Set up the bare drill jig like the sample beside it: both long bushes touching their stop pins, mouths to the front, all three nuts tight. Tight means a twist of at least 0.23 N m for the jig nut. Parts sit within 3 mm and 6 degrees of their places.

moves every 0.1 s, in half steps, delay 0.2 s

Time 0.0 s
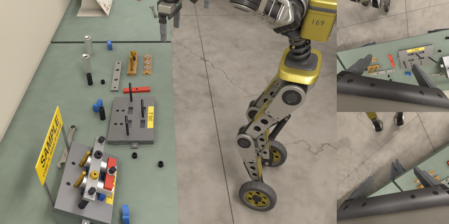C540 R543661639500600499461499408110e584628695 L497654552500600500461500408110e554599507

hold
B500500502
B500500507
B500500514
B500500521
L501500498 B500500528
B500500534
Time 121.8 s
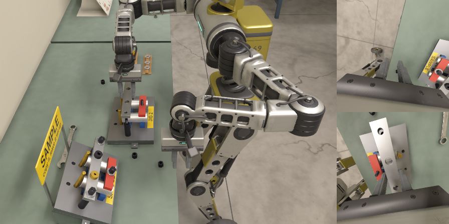C540 R458698510500600500400500497032e458641582 L506689418500600500400500498026e578635413

hold
R501496503
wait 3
R500500500
R500502500500502500500
R502504501
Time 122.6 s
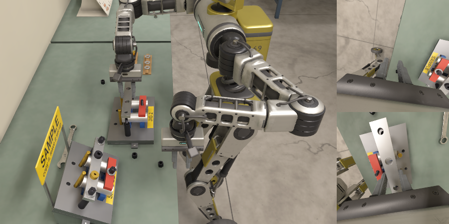C540 R458698510500600500400500497032e458641582 L506689418500600500400500498026e578635413

R502506501
R500508500
R500506500
hold
hold
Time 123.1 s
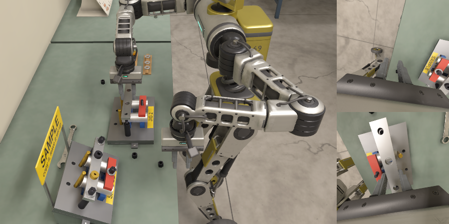C540 R458700510500600500400500498032e458642583 L506689418500600500400500498026e578635413

hold
R500518500
R500536500
R500534500
R500518500
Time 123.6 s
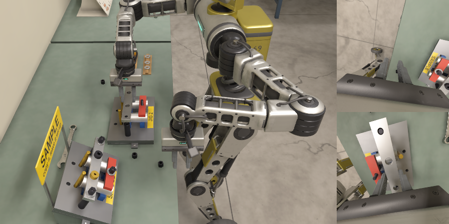C540 R458704510500600500400500498032e458644582 L506689418500600500400500498026e578635413

R502506501
hold
hold
R500502500500500500515
R500500500500500500508
hold
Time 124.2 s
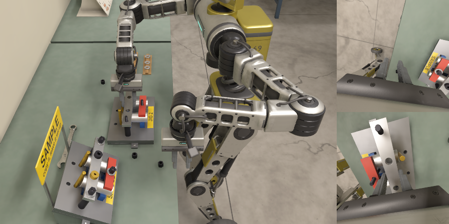C540 R458708510500600500400500498032e459647582 L506689418500600500400500498026e578635413

hold
hold
hold
R500470500
R501440503500502500500
R499426513500504500500
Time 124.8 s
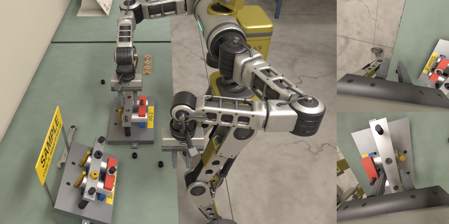C540 R458708510500600500400500498040e459647582 L506689418500600500400500498026e578635413

R498428531500506500507
R496458561500512500500
R493494589500518500500
R493514601500520500500
R495520602501522498500
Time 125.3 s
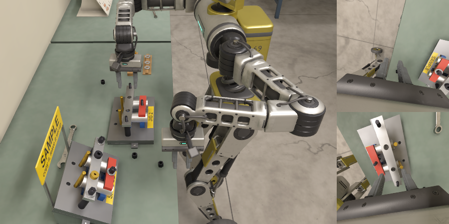C540 R458692520500600499400500506047e457638590 L506689418500600500400500498026e578635413

R496520600501522498500
R493520601500520500500
R493520601503520499500
R494520599503520499500
R494520599500520500500
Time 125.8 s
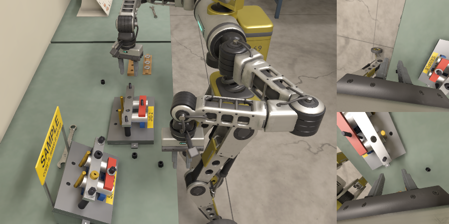C540 R456697549500600499403500526047e463641618 L506689418500600500400500498026e578635413

R493520601500520500500
R493520601501522498500
R494520599501522498500e566494569
R494520599500520500500e570492563
R493520601500520500500e573494557
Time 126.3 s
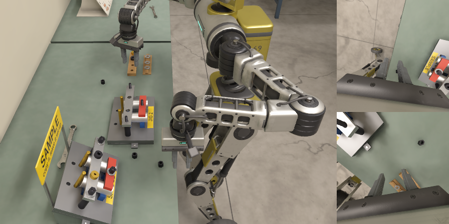C540 R455703577500600500411500545047e478643642 L506689418500600500400500498026e578635413

R493520601502520501500
R493520598502520501500
R493522598500520500500
R493526594500520500500
R496534572500516500500
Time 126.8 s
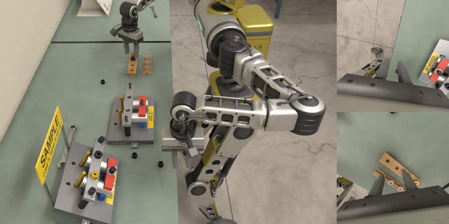C540 R453709605500600500421500561047e498641657 L506689418500600500400500498026e578635413

R498538546500510500500
R499524521
hold
R500500500
hold
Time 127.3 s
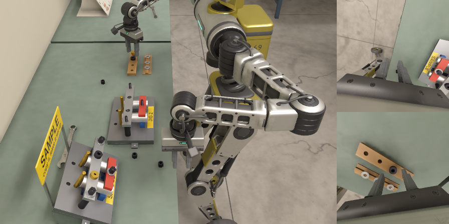C540 R452716619500600499428500569047e507641661 L506689418500600500400500498026e578635413

R500502500
R498516499
R498530499
R500532500
R502528501
R500516500
hold
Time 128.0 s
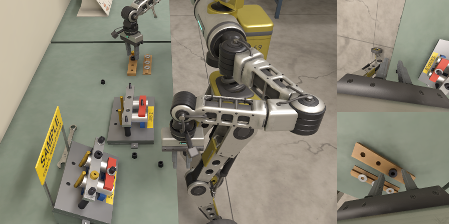C540 R452721619500600500428500569047e506642660 L506689418500600500400500498026e578635413

hold
R500500500500500500460
R500500500500500500460
R500500500501500498465
hold
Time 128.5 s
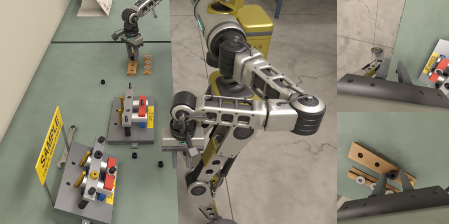C540 R452724619500600500428500569024e505642660 L506689418500600500400500498026e578635413

R500500500500500500500
hold
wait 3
R500468500
R500440493500502500500
R502438462500506500500
